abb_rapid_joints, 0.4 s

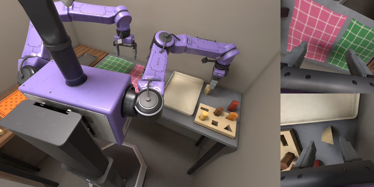R joints 106 -9 -73 86 101 -92 51, 478 -533 100, 0 0 -100, 99 -10 0, 58. L joints 127 15 73 96 95 99 -137, 424 -18 233, 0 0 -100, 0 100 0, 94. Torso joints 736. Base. Camera -206 -308 693, 62 21 -76, 30 -95 -2
T_ROB_R: MoveAbsJ [105.6,-9.4,-73.4,86.0,100.8,-92.3,50.8], vmax, fine, tool0;
T_ROB_R: g_MoveTo 58.0;
T_ROB_L: MoveAbsJ [127.4,15.1,73.5,96.0,95.2,98.8,-137.1], vmax, fine, tool0;
T_ROB_L: g_MoveTo 94.0;
Set_torso [736.5];
Set_base [0.0,0.0,0.0];

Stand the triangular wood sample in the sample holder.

T_ROB_R: MoveAbsJ [100.9,-8.4,-71.1,85.4,103.2,-88.3,48.3], vmax, fine, tool0;
T_ROB_L: MoveAbsJ [127.4,15.2,73.5,96.1,95.2,98.8,-137.1], vmax, fine, tool0;
